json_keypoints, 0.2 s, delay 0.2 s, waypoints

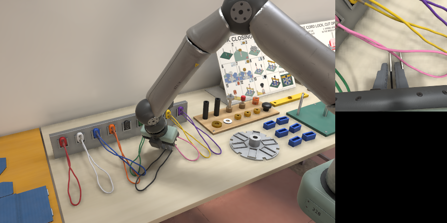R 298 -484 15, -39 -30 -87, -60 80 0, 13. Camera 663 232 606, -40 -77 -49, -89 46 0
{"arm": {"points": [345.0, -447.3, 119.5, 307.6, -497.0, 15.5, 287.6, -470.6, 15.4]}}

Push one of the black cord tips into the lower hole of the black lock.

{"arm": {"points": [344.6, -446.8, 119.2, 303.7, -491.7, 15.3, 291.5, -475.7, 15.1]}}
